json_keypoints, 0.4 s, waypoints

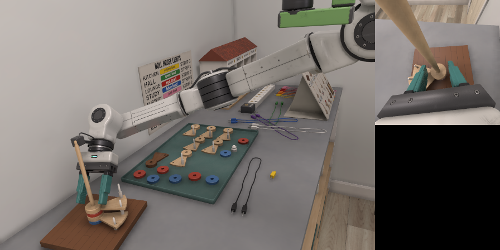R 902 317 85, -25 65 -72, 93 36 0, 52. Base. Camera 351 672 509, 51 -77 -38, -85 -51 -10
{"arm": {"points": [931.8, 239.4, 171.1, 868.4, 304.4, 84.9, 935.3, 330.1, 84.8]}, "base": [0.0, 0.0, 0.000]}

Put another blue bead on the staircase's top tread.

{"arm": {"points": [928.7, 142.3, 221.7, 878.4, 217.6, 135.2, 948.9, 230.6, 135.2]}, "base": [0.2, -0.2, 0.000]}
